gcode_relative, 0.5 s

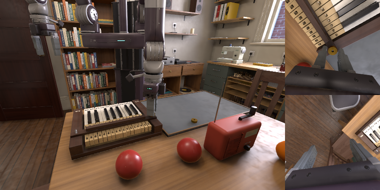R 347 -220 296, 0 0 -100, 0 100 0, 94. L 396 301 91, -1 0 -100, -100 3 1, 32. Base. Camera 861 391 341, -90 -25 -36, -27 96 1

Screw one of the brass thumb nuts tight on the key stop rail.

T2 G91 G1 X0.5 Y0.8 Z-7.7 A0.3 B0.2 C50.2 S32.3
